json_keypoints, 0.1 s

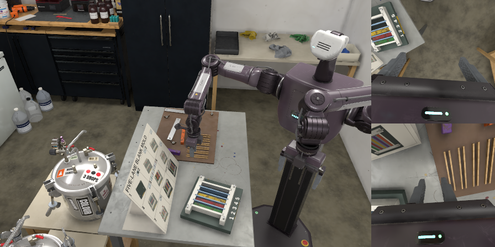R 393 -423 86, 1 0 -100, -92 -38 -1, 32. L 511 122 404, 0 0 -100, 0 100 0, 110. Base. Camera 1259 276 1162, -59 -51 -62, -65 76 -1
{"right": {"points": [392.2, -423.0, 206.1, 416.9, -413.0, 86.3, 369.0, -432.9, 86.0]}, "left": {"points": [510.9, 121.9, 523.8, 510.7, 187.2, 403.9, 510.7, 57.2, 403.7]}, "base": [0.0, 0.0, 0.000]}

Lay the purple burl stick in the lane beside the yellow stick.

{"right": {"points": [386.2, -481.8, 194.0, 409.9, -471.9, 73.9, 362.2, -492.5, 74.1]}, "left": {"points": [511.1, 122.2, 523.7, 511.0, 187.3, 403.8, 511.0, 57.3, 403.7]}, "base": [-0.1, -0.1, 0.000]}
